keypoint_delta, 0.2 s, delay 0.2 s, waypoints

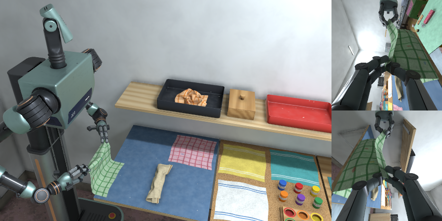R -360 1048 1012, 69 4 73, 9 -100 -2, 0, tips 0 -7 146, 12 4 148, -12 1 146. L -310 1049 1225, 28 5 -96, -9 100 2, 0, tips 0 5 146, 12 -4 147, -12 -2 147. Base. Camera 1975, 1 56 83, 100 -2 0

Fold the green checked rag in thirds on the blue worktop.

R532496492493522501500523500t500517490i500485493m500489493 L532496492493522502500523500t500483491i500513494m500515493 B499499500
